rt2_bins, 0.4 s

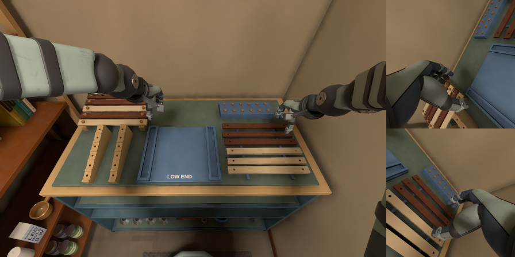R 528 -302 247, 0 0 -100, 100 0 0, 58, tips 13 3 105, 20 72 106, 5 75 105, -8 34 55. L 544 121 294, 7 5 -100, -96 27 -6, 59, tips 13 -3 105, 18 -75 105, 3 -76 105, -10 -76 102. Base. Head 0 49. Camera 133 0 671, 66 0 -75, 0 -100 0

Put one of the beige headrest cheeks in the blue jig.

0 151 122 84 128 127 129 137 128 132 128 128 123 128 128 122 128 128 128 128 129 156 102 142 116 76 113 128 127 128 128 129 128 128 130 128 128 131 128 128 128 128 128 128
